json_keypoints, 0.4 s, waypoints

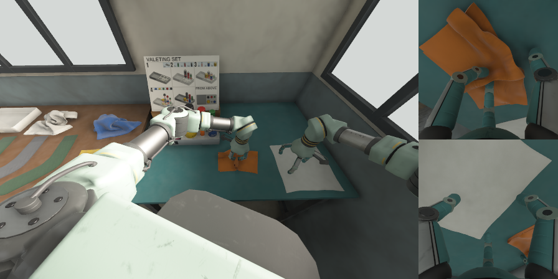R 583 -213 55, 0 0 -100, -42 91 0, 109, tips 0 -63 147, 54 31 146, -54 31 147. L 527 46 14, 0 0 -100, 93 37 0, 53, tips 0 85 146, 9 -2 145, -9 -2 145. Base. Head 22 50. Camera 99 28 653, 59 24 -77, 38 -93 0
{"right": {"points": [583.0, -213.2, 175.4, 610.6, -271.3, 55.2, 555.7, -154.3, 55.5], "thumb": [0.0, -62.9, 146.8], "index": [54.4, 31.2, 146.5], "middle": [-53.8, 31.1, 146.9]}, "left": {"points": [527.6, 45.5, 134.4, 561.1, 59.6, 14.4, 493.8, 32.5, 14.4], "thumb": [0.0, 84.8, 145.8], "index": [9.0, -1.9, 145.1], "middle": [-8.5, -2.2, 145.0]}, "base": [0.0, 0.0, 0.000], "head": [0.385, 0.871]}

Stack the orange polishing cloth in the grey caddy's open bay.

{"right": {"points": [583.2, -213.3, 175.3, 610.9, -271.5, 55.1, 555.9, -154.3, 55.4], "thumb": [0.0, -62.5, 146.7], "index": [54.8, 31.3, 146.4], "middle": [-54.1, 31.4, 146.9]}, "left": {"points": [528.5, 45.6, 147.0, 555.1, 56.9, 27.1, 501.8, 35.5, 27.0], "thumb": [0.0, 84.7, 146.2], "index": [0.5, -0.5, 141.4], "middle": [-0.7, -0.4, 141.2]}}
